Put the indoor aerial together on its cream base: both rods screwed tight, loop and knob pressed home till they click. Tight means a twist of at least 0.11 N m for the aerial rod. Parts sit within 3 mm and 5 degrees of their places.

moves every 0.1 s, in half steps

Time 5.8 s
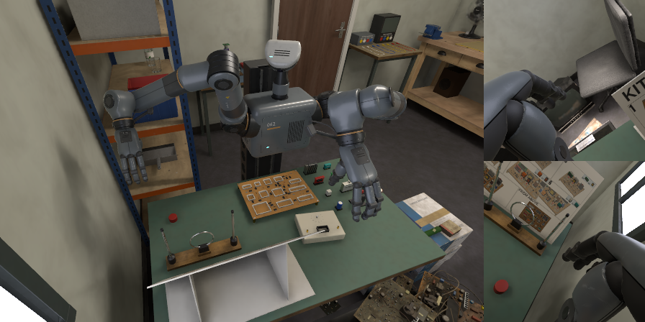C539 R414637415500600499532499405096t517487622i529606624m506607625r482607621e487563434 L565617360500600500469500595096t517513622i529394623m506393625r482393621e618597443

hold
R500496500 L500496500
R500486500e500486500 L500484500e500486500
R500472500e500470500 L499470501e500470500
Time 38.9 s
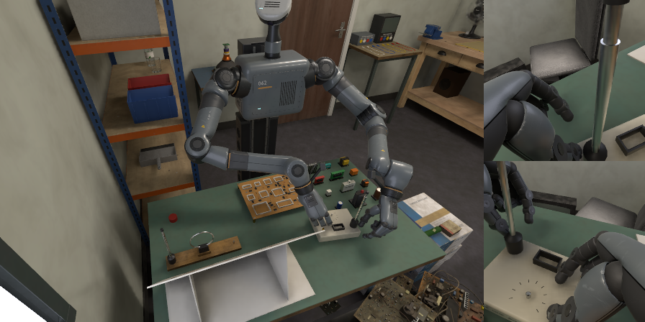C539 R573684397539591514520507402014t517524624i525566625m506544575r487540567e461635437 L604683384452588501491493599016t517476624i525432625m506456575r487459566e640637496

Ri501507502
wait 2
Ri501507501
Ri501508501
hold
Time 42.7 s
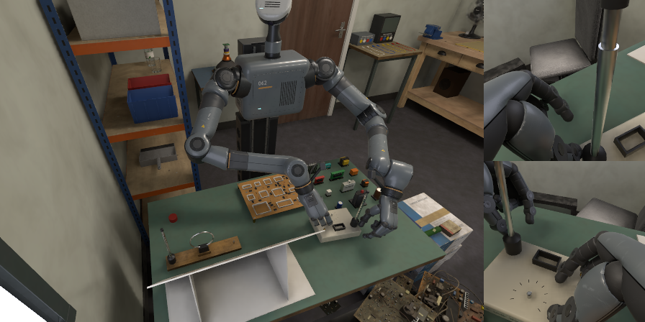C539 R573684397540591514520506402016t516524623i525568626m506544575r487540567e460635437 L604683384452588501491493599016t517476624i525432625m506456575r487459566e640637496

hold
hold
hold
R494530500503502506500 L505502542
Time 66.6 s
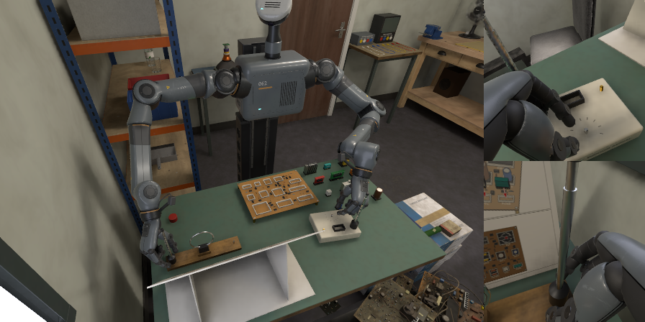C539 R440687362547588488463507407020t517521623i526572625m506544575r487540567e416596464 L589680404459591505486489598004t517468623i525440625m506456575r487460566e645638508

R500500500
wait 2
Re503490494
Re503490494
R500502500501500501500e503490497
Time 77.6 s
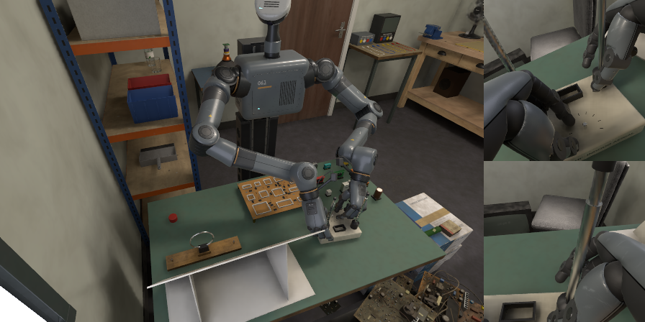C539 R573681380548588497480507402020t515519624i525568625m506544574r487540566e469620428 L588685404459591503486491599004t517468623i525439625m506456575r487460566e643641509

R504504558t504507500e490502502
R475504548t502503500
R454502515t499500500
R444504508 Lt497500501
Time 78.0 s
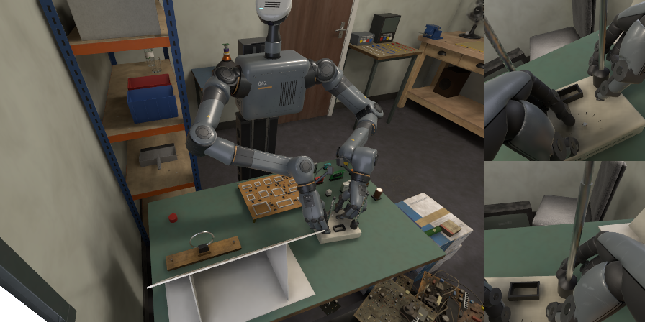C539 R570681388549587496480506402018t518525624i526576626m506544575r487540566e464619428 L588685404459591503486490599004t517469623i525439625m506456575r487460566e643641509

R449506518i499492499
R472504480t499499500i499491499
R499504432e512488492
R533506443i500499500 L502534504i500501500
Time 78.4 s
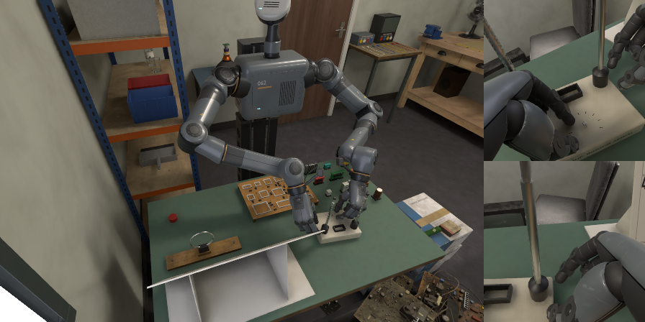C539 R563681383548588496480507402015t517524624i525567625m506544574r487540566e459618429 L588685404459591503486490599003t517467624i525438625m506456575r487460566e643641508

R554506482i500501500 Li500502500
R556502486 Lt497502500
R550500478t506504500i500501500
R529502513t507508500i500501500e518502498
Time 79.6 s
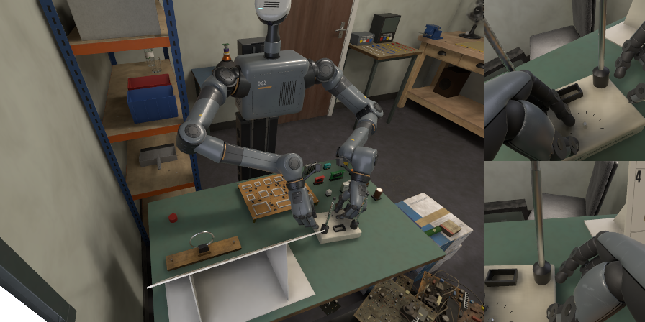C539 R562681392548587496480507402015t517524624i525567625m506544574r487540566e457619431 L588685404459591504486490599004t517468624i525439625m506456575r487460566e643641508

Ri500501500
R501504490
R503506452i500501500e511492494
R513506420500498500500e525486487
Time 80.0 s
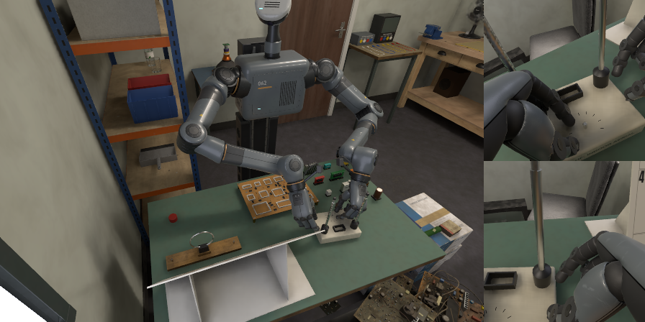C539 R563682388548588496480507402015t517524624i525568625m506544574r487540566e458618430 L588685404459591504486490599004t517468623i525439625m506456575r487460566e643641508

R535504443
R554504482501498501500
R559502486 Li500501500
R553500478t507505500
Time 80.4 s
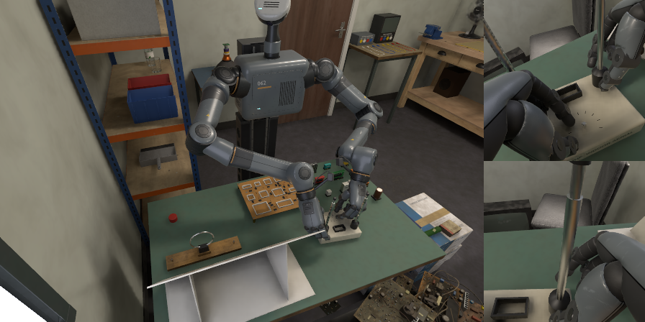C539 R571682381548588498482508402022t512517624i525568625m506544574r487540566e467619428 L588685404460591504486490599003t516467623i525439625m506456575r487460566e643641508

R529500513t507509500
R504502561t505507500e489506503
R475504548t502503500e471498506
R457502515t499499500e455492508
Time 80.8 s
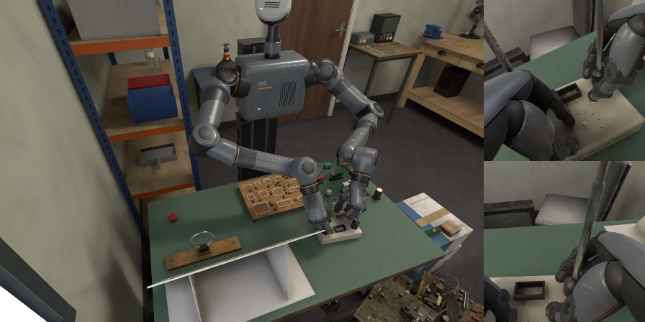C539 R573681388548587497482507402015t519526624i526571625m506544575r487540566e467620428 L588685404459591504486490599003t517468623i525440625m506456575r487460566e643641508

R444506508t498498500e447492511
R447506520i499493499e451494512
R471504482t499499500i499490499e478492504 Lt496502501
R499504432e511490494 Li500500501
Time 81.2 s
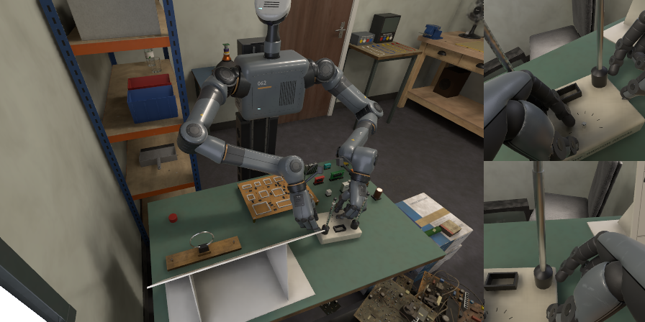C539 R563682388548588497481507402015t517524624i525568625m506544574r487540566e459618430 L588685404459591504486490599003t517467623i525439625m506456575r487460566e643641508

R534504445i500499500e538498488
R556504483i500502500e550508489 Lt496504500i500501500
R556504489e552510490 Lt496503500
R550502478t506504500e548506492
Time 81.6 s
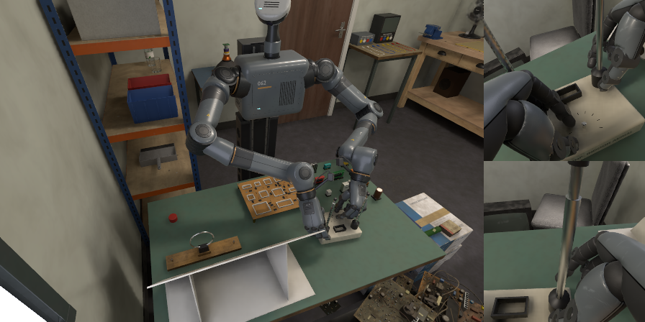C539 R570682381548588498482508402020t512519624i525568625m506544574r487540566e468618428 L588685404460591503486490599003t517467623i525440625m506456575r487460566e643641508

R528502514t505508499e517506499
R504502561t503507499e487508505 Lt496504501
R475504548t501503500e469502507 Li500499500
R455502516t500499500e455494508
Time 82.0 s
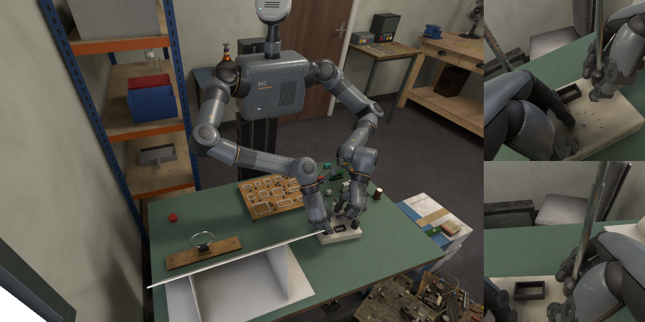C539 R573681388548587497482507402015t518526623i526572625m506544575r487540566e467619428 L588685404459591503486490599003t517467623i525440625m506456575r487460566e643641509

R444506508t499498500e447492511 Li500499500
R447506517i499492499e451494512
R471504482i499489498e478490504
R500504435e511492494
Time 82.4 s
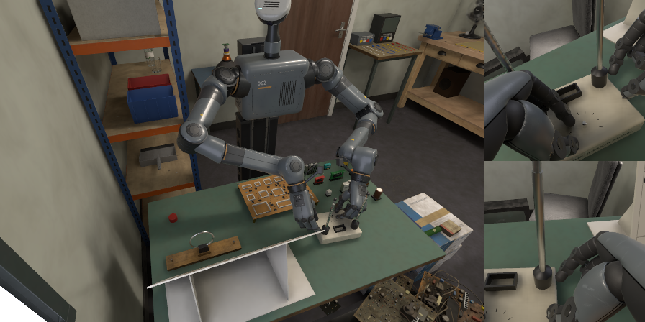C539 R563682388548588497481507402015t517524623i525568625m506544574r487540566e459618430 L588685404460591504486490599003t517467623i525439625m506456575r487460566e643641508

R534506445i500499500e538500488
R556504480i500502501e550508489 Lt496505501
R557502487e552506490
R550502478 Lt495505501
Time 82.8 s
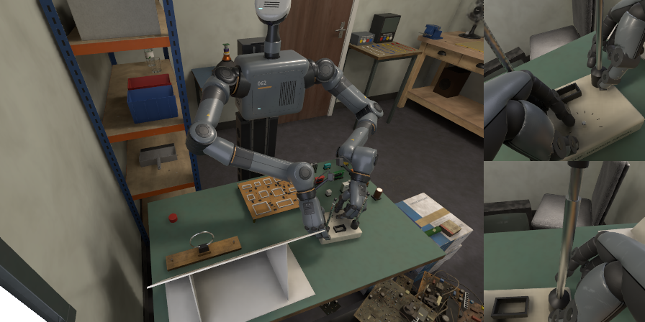C539 R571682381548588498482508402021t513518624i525568625m506544574r487540566e468618427 L588685404460591504486490599003t517467623i525439625m506456575r487460566e643641508

R528504514t505507500 Lt495506501
R503504562t503506500
R474504547t501503500
R455502516t499500500e455492508 Lt495506501
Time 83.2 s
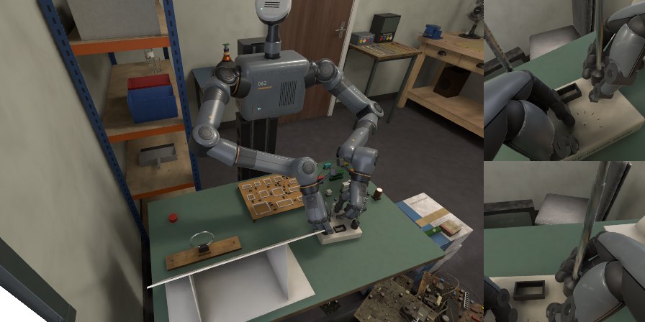C539 R573681388548587497482507402016t518525624i526571626m506544575r487540566e467620428 L588685404459591504486490599003t517467624i525440625m506456575r487460566e643641508

R445506510e448486510
R447506517i499492498e452490511 Li500499501
R471504482i499490498e478492504 Li500498501
R500504435t500499500e511492494
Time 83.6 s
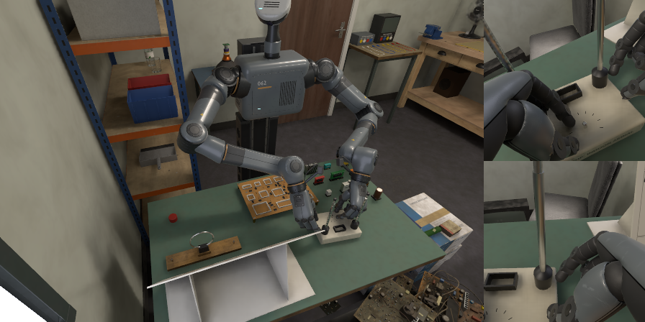C539 R563682389548588497481507402015t517525624i526569625m506544574r487540566e459618430 L588685404459591504486490599003t517468624i525440625m506456575r487460566e643641508

R534504445i500500501e538500488
R556504483e550508489
R556502489i500501500e552508490 Li500497501
R550502478t505504500
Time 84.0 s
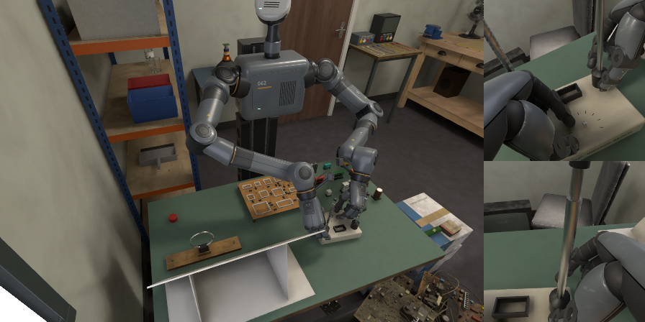C539 R571682381548588498482508402021t514518624i525568625m506544574r487540566e468618427 L588685404459591503486490599003t517467624i525440625m506456575r487460566e643641508

R528502514t505507500
R504502561t503506500 Lt494507500
R475504548t501503500e471500506
R455504516t499500500m500499500e456490506 Li500496500
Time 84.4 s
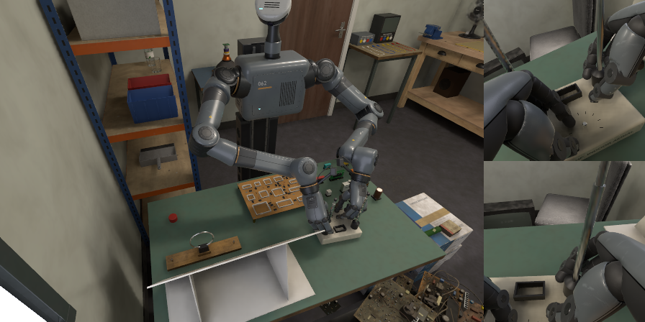C539 R573681388548587497482507402015t518525624i526571625m506544575r487540566e467619428 L588685404459591503486490599003t517469623i525441625m506456575r487460566e643641509

R444506508t499499500e448488510
R445506525 Li500495501
R469504526i499490499
Lt494505502
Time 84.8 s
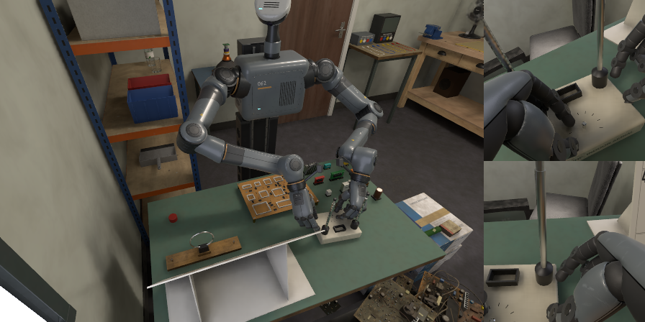C539 R563682391548588497481507402015t517525624i525569625m506544575r487540566e458618430 L588685404459591504486490599004t517468623i525440624m506456575r487460566e643641509

Ri500499500
Ri500501500
R502504489i500502500
R505504450500498500500 Lt494507501
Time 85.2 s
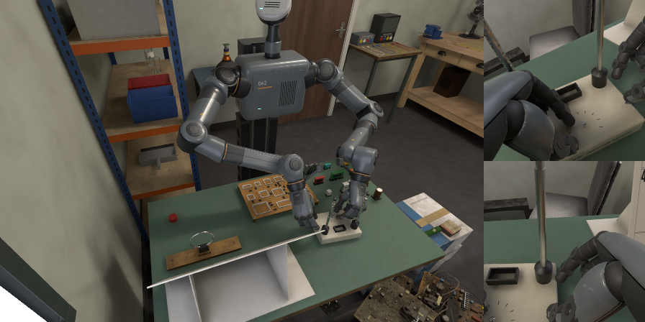C539 R563682391548588497481507402015t517525624i525568625m506544575r487540566e458618430 L588685404459591504486490599003t517467623i525439625m506456575r487460566e643641508

R513504417e522490490 Lt494508501
R534504442500498500500 Li500497501
R554502485
R560502490 Lt495508501
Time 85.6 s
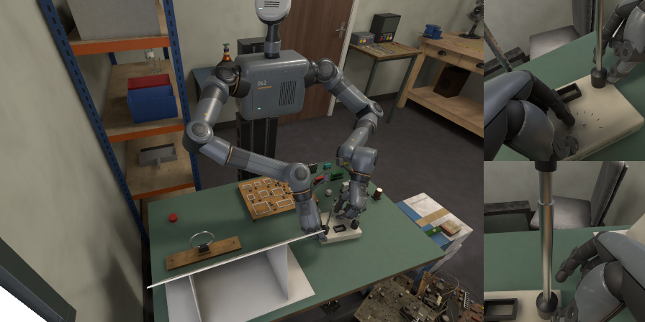C539 R567681380548588498483507402017t509523623i525569625m506543575r487540566e464617428 L588685404460591504486490599003t516467623i525438625m506456575r487460566e643640508

R560506479501500499500t509501501
R538504494500494500500t510507500 L503534506i500498501
R508506526500486500500t506507499e490494499 L505534507
R493504529500482500500t504505499 Lt496509502i500498501
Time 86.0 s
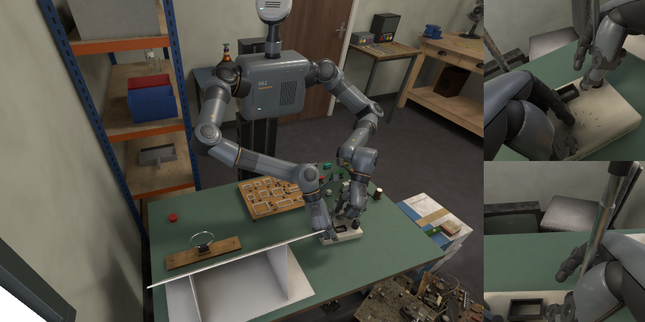C539 R575682382548587501489507401016t519524624i525569625m506544575r487540566e469618427 L588685404459591503487490599003t516467623i525439625m506456575r487460566e643641509

R484502515500482500500t499501500 L502534507t497509502
R485502502501482501500t497499500
R486504495501482501500 L503534508i500499500
R490504493500482500500 Lt497510502
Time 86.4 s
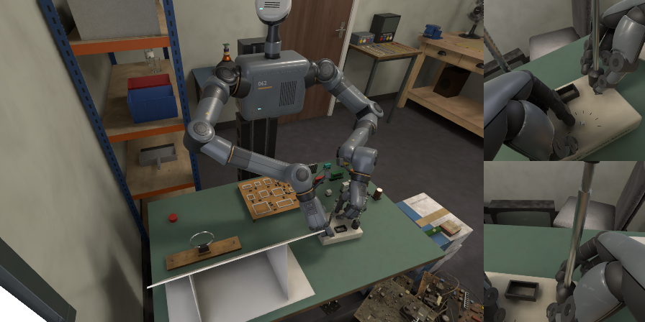C539 R572682384547588507502507400015t518525623i525569625m506544575r487540566e464616428 L588685404459591503487490599003t516467623i525438625m506456575r487460566e643641508

R493504493500482500500
R495504493500482500500
R498504493500482500500 Lt497511501
hold
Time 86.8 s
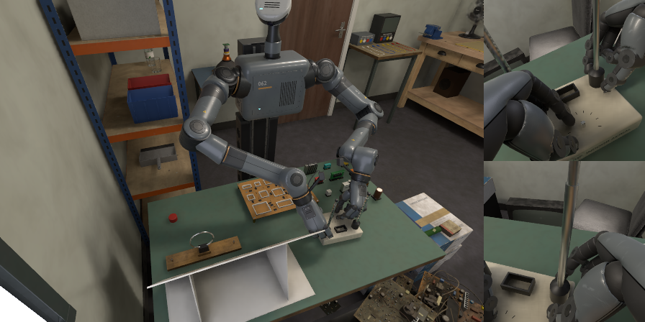C539 R570682383546588514516507402015t517524623i526569625m506544575r487540566e461614428 L588685404459591504487490599003t517467624i525438625m506456575r487460566e643641508

hold
Li500499500
Li500499500
hold
Lt498510502
R501500499
hold
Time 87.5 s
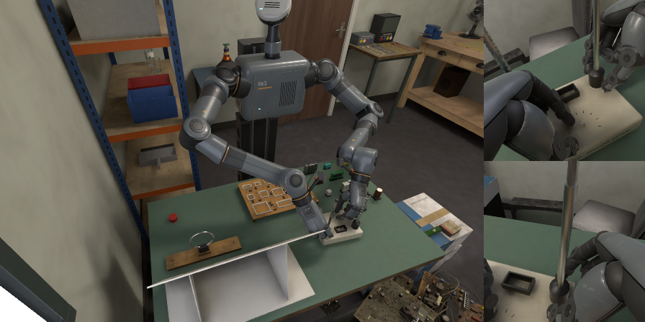C539 R570682383546588514517507402015t517524623i526569625m506544575r487540566e461613428 L588685403459591503487490599004t517468623i525439625m506456575r487460566e643641508

hold
R501502499
Ri500499500 Li500500501
hold
R503504497t500504500i500499500 Lt498509502
R505504494i500501500
R507504493t500504500i500501500 Li500499500
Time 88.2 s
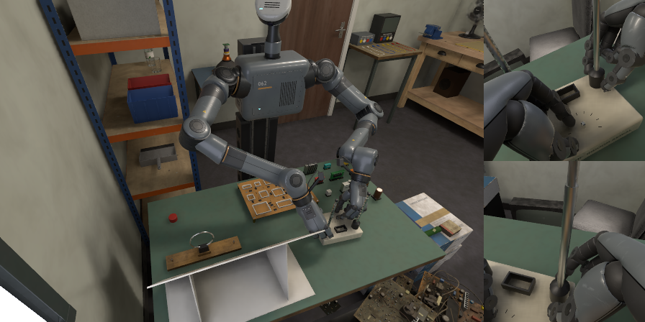C539 R570682383546588514517507402013t517527623i526569625m506544575r487540566e461614428 L588685403459591503487491599004t517468623i525440625m506456575r487460566e643641509

Rt499503500
R501504496500502500500t500499500i500499500
R500504497500504500500t501508498i499490498m500500499r500500499
R500502497500508500500t502521493i498478493m500500497r500500497
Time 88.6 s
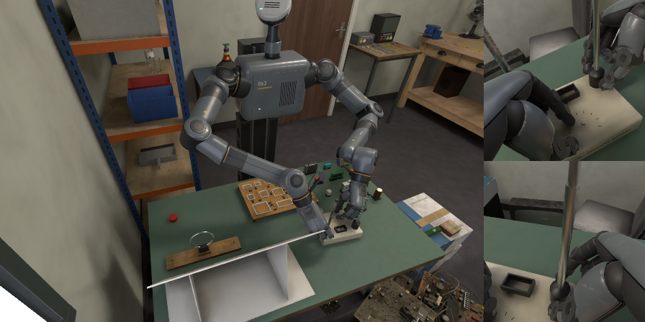C539 R570683383546588513516507401010t517528623i525567625m506544575r487540566e462614428 L588685403459591503487491599003t517468623i525439625m506456575r487460566e643641508

R503502497500510500500t504533487i498469486e503500500
R501502499501518501500t504534485i497468484m500500497r500500497 Lt499509502
R500500500501526501500t506535484i497468483m500500497r500500497
R499500499500532500500m500500497r500500497
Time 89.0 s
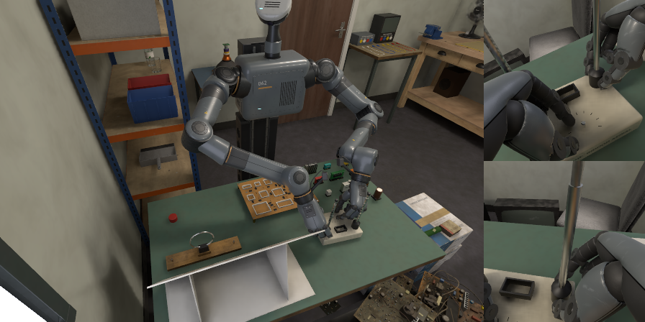C539 R571683383547588508502507400005t514532622i525564624m506544571r487541562e463616428 L588685403459591503487490599003t517467624i525439625m506456575r487460566e643641509

R499502499500534500500i497467483m500500497r500500497
R497502500499536501500t510533485m500500497r500500497 Li500501500
R497502500500536503500
R497504500500536503500m500500497r500501498e525512499
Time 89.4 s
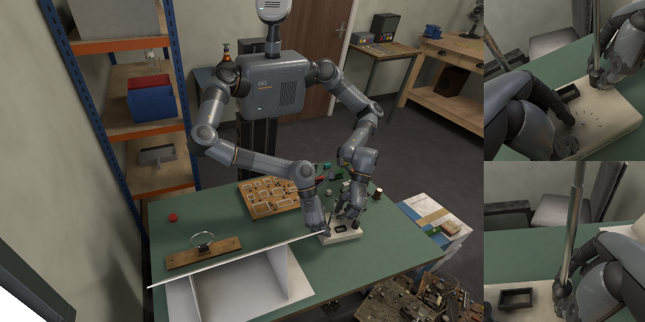C539 R571682384548588495477508403004t512534622i525565624m506544567r487541559e467620428 L588685403459591503487490599003t517467624i525439625m506456575r487460566e643641509

R496504499499536501500 L500534508i500501499
R501502496500488500500t512531486m500501498r500501499 L500502497500500500500
hold
Rm500501499r500501499 L497502497t497507501
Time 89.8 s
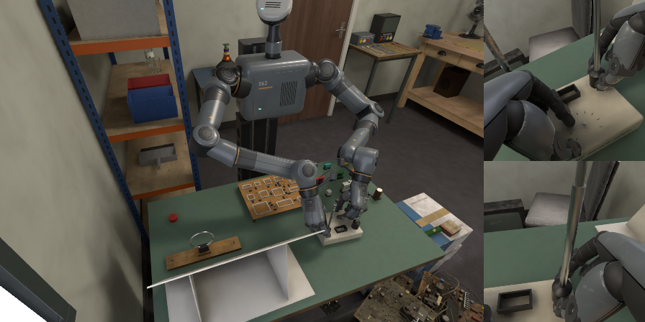C539 R571683383548588495476508403005t514533622i525564624m506544564r487542557e467620428 L588684403459591503487491599009t516474625i525440624m506456575r487460566e643641508

Lt500497499i500499500
Lt501496499i500499501
R500500500t510529487i497469485m500500499 L501508501t501495499
Rt510522492i498476490r500501499 L500518500t501495499
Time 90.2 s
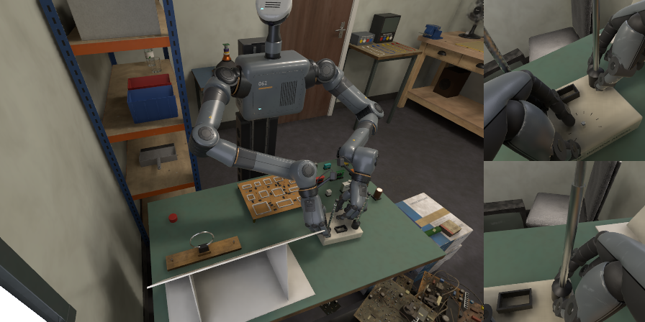C539 R571683384548588495476508403005t514533622i525565624m506545564r486543556e467620428 L588685403459591503487491599009t516473625i525439625m506456575r487460566e643641508

Rt509515496i498482494m500501498 L500524500t500493499
Rt509512497i499485495 Lt500492498
R501502499t508515495i498481493m500500499 Lt500491498
Rt508518494i498478491m500499501 Lt500490498
Rt508523491i498473488r500500501 Lt500489498
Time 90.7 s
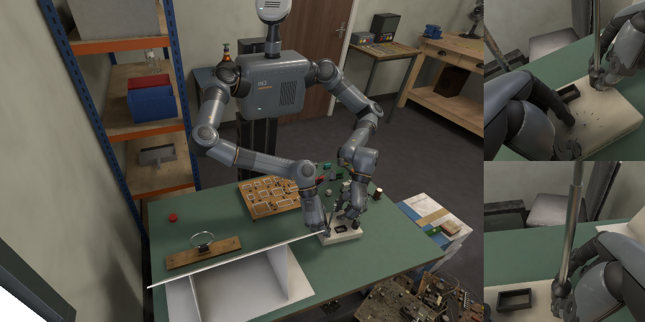C539 R571683384548588495476507403006t516533622i525565625m506545562r486543556e467620428 L589685403459591503487491599010t517474624i525439625m506456575r487460566e643641508

R500500500500504500500t509529487i497467484 Lt500488497
R497500500500512500500t509533485i497465481 Lt500487497
R496500499500518500500 Lt500486497
R496500502499524501500t510532485 Lt500485496i500501499
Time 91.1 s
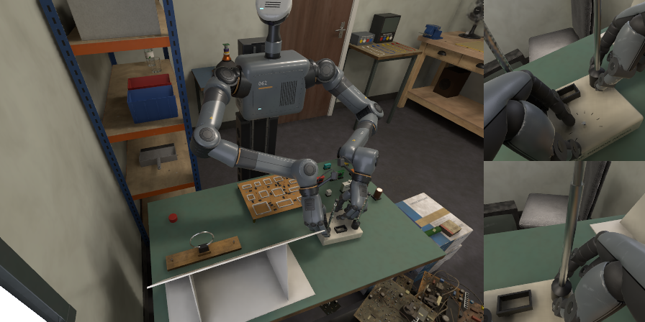C539 R571683384547588491468507406005t515533622i525565625m506545563r486544557e468622428 L589685403458591503487491599009t517473624i525439625m506456575r487460566e643641509

R496500502499524501500t511531485i497466482 L500524500t500484496
R497500500500518500500t511530486i498466483 Lt500483496
R496500499500514500500t511529487i498467483 Lt499483496
R496500499501512501500 Lt499482496
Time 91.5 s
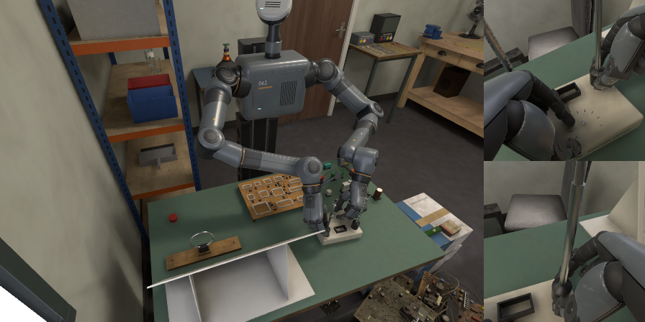C539 R571682384546588485457507410005t515534622i525566625m506545563r486544557e472624429 L589685404458591504487490599007t518471624i525440624m506456575r487460566e643641508

R496500499501510501500t511527488i498468484 Li500500501
R498502496500500500500 L500502497500500500500t499482495
Lt499481495
R498502496 L498504496t499497499
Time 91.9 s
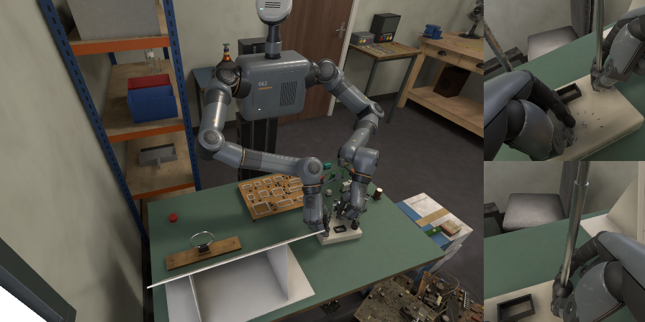C539 R571683384546588485457508410005t516532622i525564624m506545563r486544557e472624429 L588685403458591504488489599000t517454620i525441625m506456575r487460566e643640508

R499500499 Lt500510503i500498500
R500500500500500500500i498471486 L501502501t500513503
Rt510531486i498468484 Li500497500
Rt510532485i498467483 L501508501t500507502
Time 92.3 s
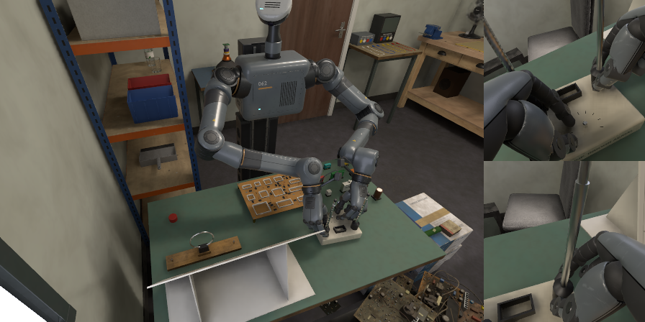C539 R571683384546588485457507410005t517532623i525564624m506545563r486544557e472624429 L588685403458591504488490599000t517465623i525440624m506456575r487460566e643641508

R501500501t509533484 L501518501t500506502
L500524503t499506502i500498501
Lt498506501
Lt498506501
R501500499 Lt497507501
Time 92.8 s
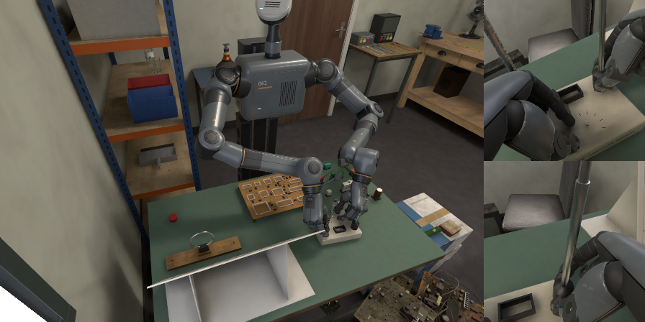C539 R571683384546588485456507410005t517533622i525564624m506545563r486544557e472624429 L589685402458591503488491599002t518467623i525440625m506456575r487460566e643641508

hold
R500498500500504500500 L497524506
R500498503500512500500
R500498503500518500500t510532485 Lt496507501
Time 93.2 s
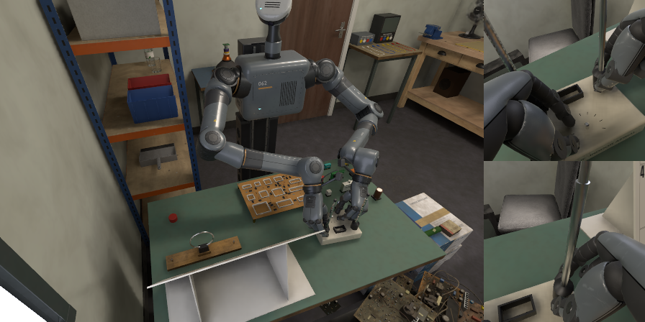C539 R571683384545588482452507413005t516533622i525564624m506545563r486544557e473625429 L589685402458591503487491599002t518467623i525440625m506456575r487460566e643641508

R500498503501522501500
R499498504501522501500t510531486 L497524506i500497501
R501500499500500500500 L501500499500500500500t495507502
L501500499
